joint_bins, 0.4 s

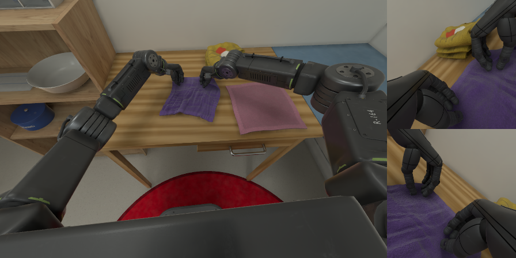R joints 83 34 -100 79 67 -35 45, 656 -105 797, 4 22 -98, 96 27 10, 6, tips 13 30 104, 17 49 105, 3 48 105, -11 49 102, -24 50 92. L joints 62 9 -49 51 64 -54 -4, 684 0 796, -5 -27 -96, -83 54 -11, 10, tips 13 -28 104, 17 -50 105, 3 -50 105, -11 -51 102, -23 -53 92. Torso joints 604. Base. Head -6 57. Camera 124 -7 1264, 53 -5 -84, -10 -100 0

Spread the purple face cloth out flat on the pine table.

128 128 128 127 128 128 128 21 128 128 128 128 128 128 128 128 128 128 128 128 128 128 128 126 131 129 130 130 128 125 32 128 128 128 128 128 128 128 128 128 128 128 128 128 128 128 128 128 128 128 128 128
